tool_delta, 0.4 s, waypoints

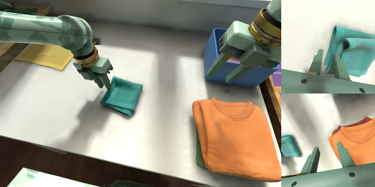R 211 275 234, -16 99 4, 94 16 -30, 41. L -136 417 303, 17 98 -8, 92 -19 -34, 24. Base. Head 12 57. Camera 449, 0 84 54, 100 0 0

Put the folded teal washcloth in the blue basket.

R483419542500500500500 L500477489521500504500 B500500500
